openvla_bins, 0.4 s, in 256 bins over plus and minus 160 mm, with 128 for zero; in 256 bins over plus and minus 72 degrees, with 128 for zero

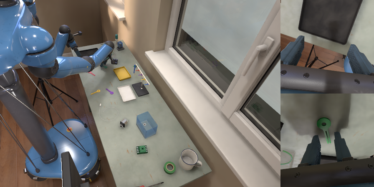R -309 -243 1573, -37 46 81, -56 58 -59, 32. L -514 -348 1543, 7 43 90, 48 78 -41, 94. Base. Camera 1007, 6 -69 -72

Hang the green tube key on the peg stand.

127 129 130 128 128 128 86 128 128 128 128 128 128 255 128 128 128
